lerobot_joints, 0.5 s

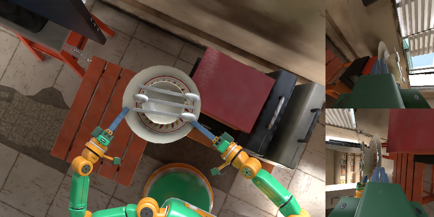R joints 122 18 -112 97 -17 7 -139, 403 163 871, 25 92 -32, -2 -32 -95, 4. L joints 90 132 -75 116 142 -37 30, 342 396 871, 96 -18 -23, 18 -27 95, 4. Torso joints 513. Camera 343 249 1879, 6 3 -100, 43 -90 -1
{"right_j1.pos": 122.2, "right_j2.pos": 17.7, "right_j3.pos": -111.8, "right_j4.pos": 96.7, "right_j5.pos": -17.0, "right_j6.pos": 7.4, "right_j7.pos": -138.6, "right_grip.pos": 5, "left_j1.pos": 90.1, "left_j2.pos": 132.4, "left_j3.pos": -75.5, "left_j4.pos": 115.7, "left_j5.pos": 142.5, "left_j6.pos": -36.9, "left_j7.pos": 30.3, "left_grip.pos": 5, "t1.pos": 513.0}

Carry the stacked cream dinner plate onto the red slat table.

{"right_j1.pos": 121.7, "right_j2.pos": 10.4, "right_j3.pos": -110.5, "right_j4.pos": 95.2, "right_j5.pos": -14.8, "right_j6.pos": 4.2, "right_j7.pos": -139.7, "right_grip.pos": 0, "left_j1.pos": 100.0, "left_j2.pos": 136.5, "left_j3.pos": -78.4, "left_j4.pos": 110.0, "left_j5.pos": 139.0, "left_j6.pos": -47.0, "left_j7.pos": 28.6, "left_grip.pos": 0, "t1.pos": 513.0}
